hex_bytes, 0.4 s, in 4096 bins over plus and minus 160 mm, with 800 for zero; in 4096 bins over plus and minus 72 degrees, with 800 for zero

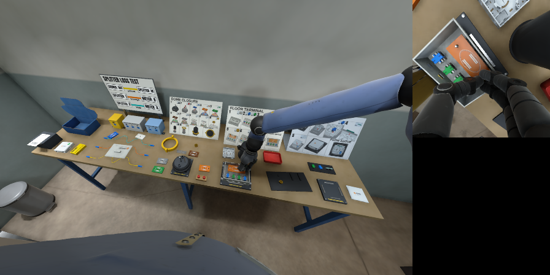R 241 779 448, 1 100 0, 80 0 60, 0, tips 0 -6 173, 15 5 175, -15 8 177. Base. Camera 849, 0 74 67, 100 0 0

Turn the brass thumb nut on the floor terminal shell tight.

8217F57FC801803CADFFB80095F74A8006E977C8006E0771800800800
